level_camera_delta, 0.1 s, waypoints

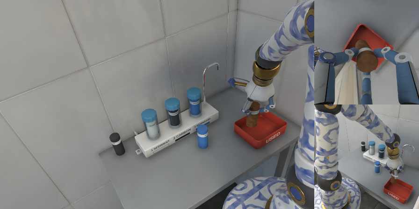R 262 609 658, -1 98 22, 81 -12 57, 34, tips 0 -26 146, 20 12 144, -21 12 145. Base. Camera 756, -10 63 77, 99 15 0

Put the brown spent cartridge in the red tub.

R538503516501513499486t500514494i484490492m516490492 B500500500
